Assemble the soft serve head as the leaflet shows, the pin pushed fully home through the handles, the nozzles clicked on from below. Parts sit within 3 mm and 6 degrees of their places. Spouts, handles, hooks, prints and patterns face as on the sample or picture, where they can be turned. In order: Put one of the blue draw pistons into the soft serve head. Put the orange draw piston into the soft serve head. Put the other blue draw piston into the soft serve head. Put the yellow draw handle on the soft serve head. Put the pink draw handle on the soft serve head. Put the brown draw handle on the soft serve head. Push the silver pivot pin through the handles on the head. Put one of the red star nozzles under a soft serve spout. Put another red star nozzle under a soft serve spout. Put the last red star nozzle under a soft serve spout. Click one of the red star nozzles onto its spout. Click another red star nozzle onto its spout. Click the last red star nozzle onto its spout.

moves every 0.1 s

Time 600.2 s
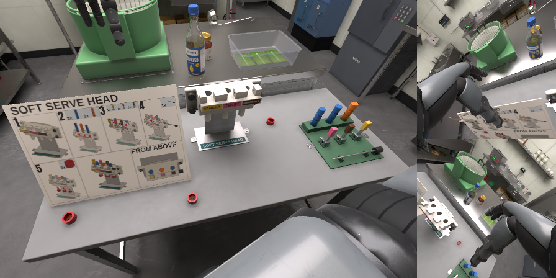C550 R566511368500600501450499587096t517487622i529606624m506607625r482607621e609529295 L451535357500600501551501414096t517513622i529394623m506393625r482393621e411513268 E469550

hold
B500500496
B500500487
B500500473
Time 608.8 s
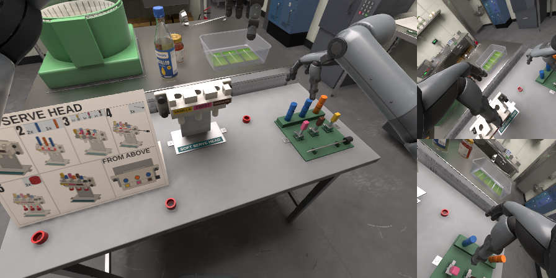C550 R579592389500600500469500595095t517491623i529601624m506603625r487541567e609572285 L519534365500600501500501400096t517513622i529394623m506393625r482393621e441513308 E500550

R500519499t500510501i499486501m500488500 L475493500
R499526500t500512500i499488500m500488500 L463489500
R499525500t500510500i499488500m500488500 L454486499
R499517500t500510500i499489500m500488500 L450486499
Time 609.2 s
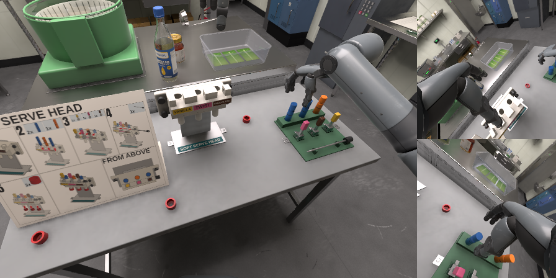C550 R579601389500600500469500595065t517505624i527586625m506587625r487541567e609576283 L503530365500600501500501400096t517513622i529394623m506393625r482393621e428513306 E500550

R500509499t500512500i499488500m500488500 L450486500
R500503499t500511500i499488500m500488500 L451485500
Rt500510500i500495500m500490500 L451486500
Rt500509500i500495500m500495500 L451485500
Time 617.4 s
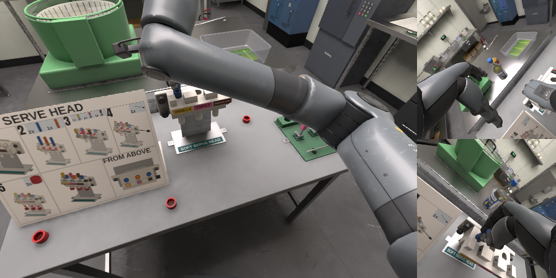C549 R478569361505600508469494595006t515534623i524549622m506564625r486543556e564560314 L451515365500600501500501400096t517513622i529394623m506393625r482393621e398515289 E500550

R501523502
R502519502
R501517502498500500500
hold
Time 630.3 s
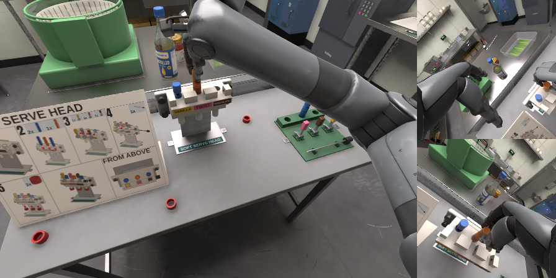C550 R493565366498600505469495595012t517532623i525561625m506560625r486543556e578558311 L451515365500600501500501400096t517513622i529394623m506393625r482393621e398515289 E500550

R500524500
R499524499
R500524500
R500523500
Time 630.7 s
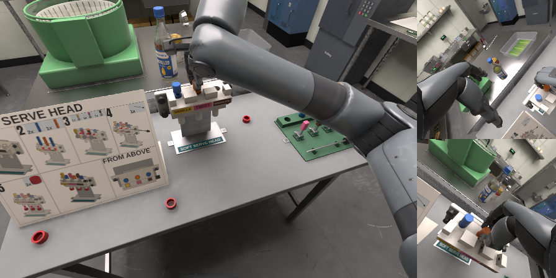C549 R493571366498600505469494595012t517532623i525561625m506560624r486543556e579562310 L451515365500600501500501400096t517513622i529394623m506393625r482393621e398515289 E500550

R500522500t505537482i498481492m500481490
R500525500
R500527500
R499527501
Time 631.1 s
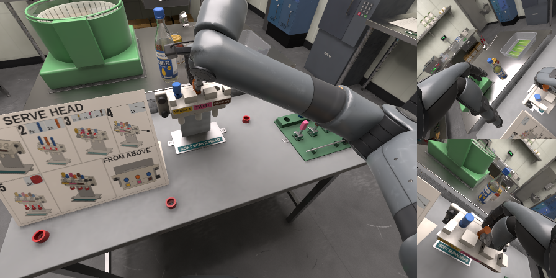C549 R493572367497600507470492595012t517533622i525562625m506561624r486543556e579563310 L451515365500600501500501400096t517513622i529394623m506393625r482393621e397515290 E500550

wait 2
R500525501t502519494i499489497m500489496
R500522501t500499500i500499500m500499500
R500517501i500501500m500501500
R500511501t500498500i500501500m500501500
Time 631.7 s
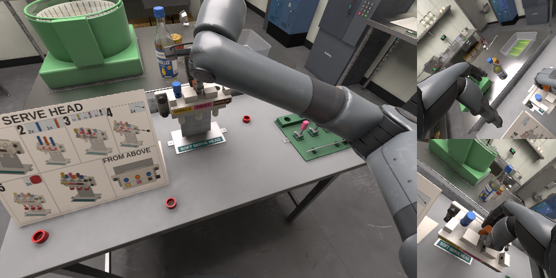C550 R493574366499600505470495595016t516531622i525563625m506563624r486543556e580563309 L451515365500600501500501400096t517513622i529394623m506393625r482393621e398515289 E500550

R500498500t500499500i500502500m500501500
R500489499t500498500i500503500m500502500
R500489498t500492500i501508500m500508500r500499504
R500493499t500491501m500509500r500497506
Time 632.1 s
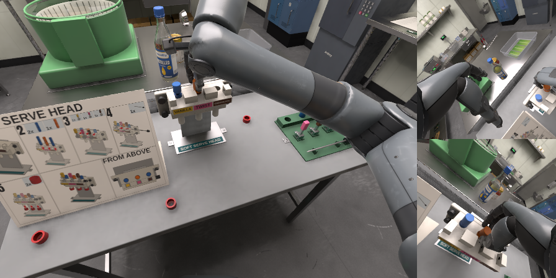C550 R493571365499600504469496595026t516526623i525568625m506568625r487542558e579562310 L451515365500600501500501400096t517513622i529394623m506393625r482393621e398515289 E500550

Rt500494501i500505500m500507500r500498507
Rm500502500r500499506
Rm500499500r500500505
hold
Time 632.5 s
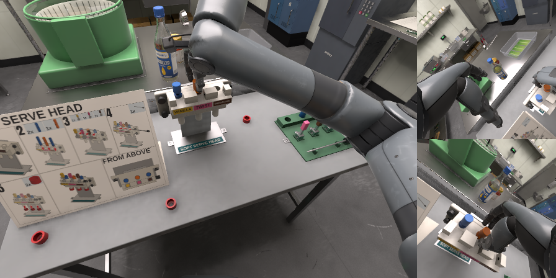C550 R493570365499600504469496595033t516522624i526572625m506572625r487540565e579562309 L451515365500600501500501400096t517513622i529394623m506393625r482393621e398515288 E500550

R500499499
R500495499
R502491501
R508486504
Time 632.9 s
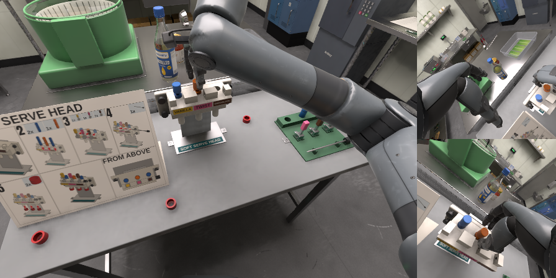C550 R494568366499600504469496595033t516522624i526572625m506571625r487540566e579561310 L451515365500600501500501400096t517513622i529394623m506393625r482393621e398515288 E500550

R517483508e509488499
R532492512
R544502516499500500500
R550511517
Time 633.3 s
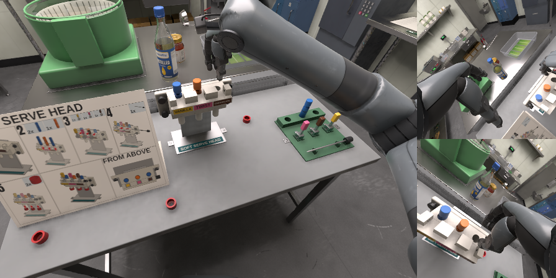C550 R509565371499600503469497595033t516522624i526572625m506571625r487540566e586559307 L451515365500600501500501400096t517513622i529394623m506393625r482393621e398515288 E500550

R551514516
R549515515
R548516515
R548517514
